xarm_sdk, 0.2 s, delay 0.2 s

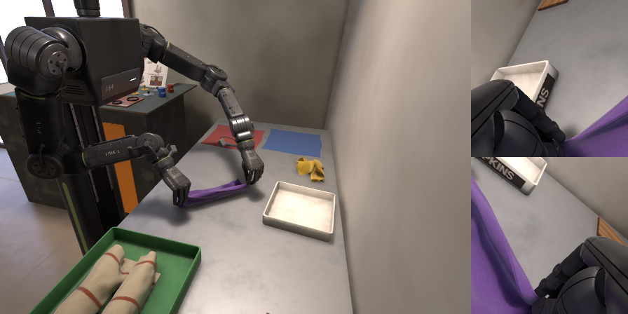R 361 -114 860, 6 -2 -100, 94 -34 6, 0, tips 12 30 104, 19 39 105, 3 39 106, -11 38 102, -23 39 92. L 542 45 860, 0 -1 -100, -69 72 0, 0, tips 12 -30 105, 18 -41 105, 4 -41 105, -10 -38 102, -23 -40 91. Base. Camera 678 -727 1383, -21 85 -48, 97 25 3
right.set_servo_cartesian([361.3, -114.4, 860.3, 176.4, -0.1, 70.2])
right.set_gripper_position(0)
right.move_thumb(12.5, 30.3, 104.5)
right.move_index(18.7, 39.1, 104.6)
right.move_middle(2.7, 38.9, 105.6)
right.move_ring(-10.6, 38.3, 102.4)
right.move_little(-23.4, 39.5, 91.6)
left.set_servo_cartesian([542.0, 45.0, 860.2, -179.7, -0.3, -136.1])
left.set_gripper_position(0)
left.move_thumb(11.6, -29.7, 104.5)
left.move_index(17.8, -40.8, 105.1)
left.move_middle(4.1, -40.6, 105.1)
left.move_ring(-10.1, -38.3, 102.2)
left.move_little(-22.8, -40.0, 91.4)
base.move(0.0, 0.0, 0.0)

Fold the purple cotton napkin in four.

right.set_servo_cartesian([373.2, -142.3, 835.4, 179.7, -0.2, 66.9])
right.set_gripper_position(3)
right.move_thumb(15.3, 55.1, 93.3)
right.move_index(15.2, 25.5, 97.6)
right.move_middle(4.1, 32.1, 101.8)
right.move_ring(-10.6, 38.2, 102.4)
right.move_little(-23.5, 39.3, 91.6)
left.set_servo_cartesian([562.2, 8.7, 834.8, -182.5, -0.3, -138.6])
left.move_thumb(15.8, -54.6, 93.7)
left.move_index(15.9, -26.2, 98.2)
left.move_middle(3.9, -35.5, 102.4)
base.move(-0.1, 0.0, 0.0)
